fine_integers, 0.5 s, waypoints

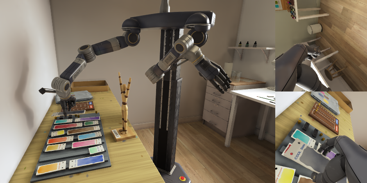R 469 -414 130, -3 -2 -100, -73 -68 4, 51, tips 15 14 125, 24 80 126, 6 80 125, -10 40 62, -22 39 56. L 203 345 360, -70 29 -65, -58 -76 29, 96, tips 15 12 123, 21 -106 124, 4 -106 125, -13 -107 122, -28 -104 102. Base. Camera 1036 444 533, -82 -51 -27, -53 85 1
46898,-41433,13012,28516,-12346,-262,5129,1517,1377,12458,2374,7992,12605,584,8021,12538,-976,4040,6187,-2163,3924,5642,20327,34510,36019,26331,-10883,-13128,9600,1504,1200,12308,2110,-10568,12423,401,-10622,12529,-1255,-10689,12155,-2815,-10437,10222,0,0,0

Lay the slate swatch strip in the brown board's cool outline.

46294,-41980,13089,28641,-12401,-124,3675,1526,1634,12432,2359,7772,12599,619,7894,12518,-981,4022,6241,-2140,3924,5641,19569,33775,36368,26433,-10869,-13115,9600,1504,1201,12308,2110,-10568,12423,401,-10621,12529,-1255,-10689,12155,-2815,-10437,10222,-4930,-4672,-267
